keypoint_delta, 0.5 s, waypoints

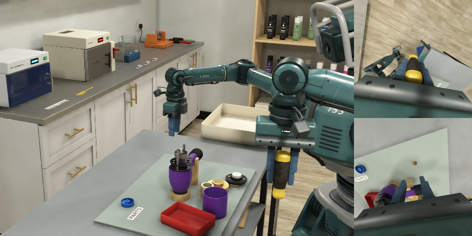R 1 608 1582, -1 100 0, 42 0 91, 35. L 214 407 812, 0 100 -1, -99 0 16, 29. Base. Camera 1622, 1 33 94, 100 -2 0

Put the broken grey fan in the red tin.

R512463411549500489450499513 L500500500527500495472500504
